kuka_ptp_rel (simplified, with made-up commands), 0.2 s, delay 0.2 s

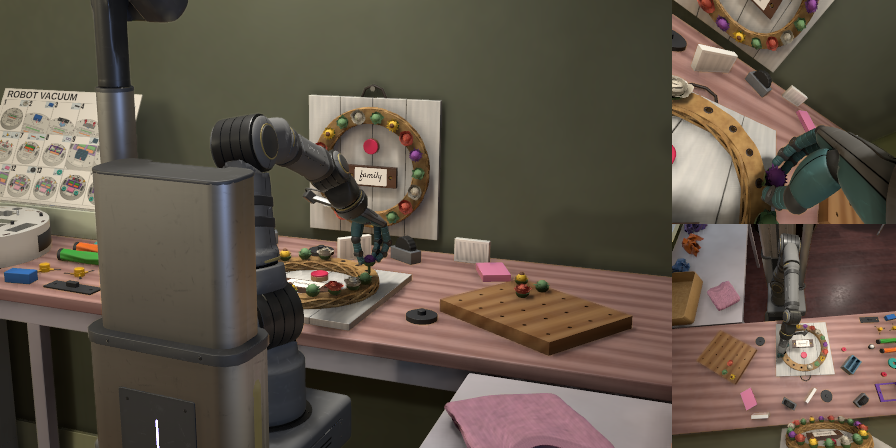R joints -70 12 -66 109 -17 36 48, 511 15 857, 1 0 -100, 87 -50 1, 23, tips 12 19 104, 20 55 106, 6 56 104. Torso joints 365. Base. Camera -1119 -681 1381, 88 41 -25, 43 -90 0

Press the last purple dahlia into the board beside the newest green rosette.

PTP_REL {A1 1.31, A2 0.98, A3 0.91, A4 0.02, A5 1.13, A6 -0.83, A7 -0.65}
GRIP(9.8)
SET_thumb({thumb_x 0.6, thumb_y 4.9, thumb_z -1.7})
SET_index({index_x -1.0, index_y -2.5, index_z -1.5})
SET_middle({middle_x -0.7, middle_y -2.2, middle_z 0.0})
